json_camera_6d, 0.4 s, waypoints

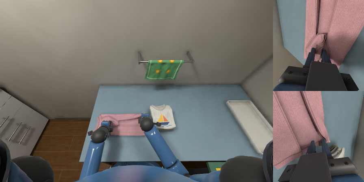R 58 212 819, 0 11 99, 0 -99 11, 24. L -198 247 785, 0 3 100, 0 100 -3, 26. Base. Head 0 52. Camera 801, 0 -62 -78
{"right": {"position": [0.058, 0.212, 0.819], "rotation": [-1.000, -0.001, 0.005, 0.001, -0.994, 0.108], "gripper": 0.024}, "left": {"position": [-0.198, 0.247, 0.785], "rotation": [1.000, 0.004, -0.002, -0.004, 1.000, -0.030], "gripper": 0.026}, "base": [0.000, 0.000, 0.000], "head": [0.001, 0.901]}

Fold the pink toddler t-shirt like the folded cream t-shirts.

{"right": {"position": [0.058, 0.231, 0.799], "rotation": [-1.000, 0.003, -0.002, -0.004, -0.873, 0.488], "gripper": 0.024}, "left": {"position": [-0.200, 0.276, 0.764], "rotation": [1.000, -0.001, 0.003, 0.003, 0.870, -0.493], "gripper": 0.026}, "base": [0.000, 0.000, 0.000], "head": [0.001, 0.904]}
